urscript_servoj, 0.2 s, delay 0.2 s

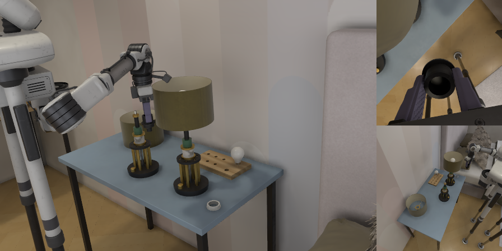R joints 103 104 -62 128 118 -102 -127, 508 -188 380, 1 0 -100, -37 -93 0, 37. Torso joints 669. Base. Camera -37 -1315 802, 50 79 -35, 83 -56 -8
servoj([1.7961, 1.8179, -1.0894, 2.2319, 2.0649, -1.7726, -2.2177])
rq_move(170)
set_torso([0.669])
set_base([0.000, 0.000, 0.0000])

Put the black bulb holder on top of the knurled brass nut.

servoj([1.7970, 1.8175, -1.0884, 2.2318, 2.0653, -1.7727, -2.2183])
rq_move(254)
set_base([-0.031, 0.073, 0.0887])
